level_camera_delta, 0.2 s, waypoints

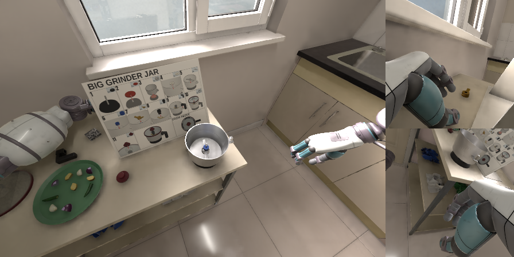R 436 507 255, 0 100 1, -98 0 20, 33, tips 22 31 153, 34 84 154, 9 85 154. L -282 492 550, 79 61 6, -24 40 -89, 36, tips 21 -30 153, 34 -86 154, 9 -86 154. Base. Camera 1356, 0 78 63, 100 0 0

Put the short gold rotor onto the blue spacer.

R501500500499500500501t500500500i500500500m500500500 L562501531484495494501t500500500i500499500m500499500 B500500500
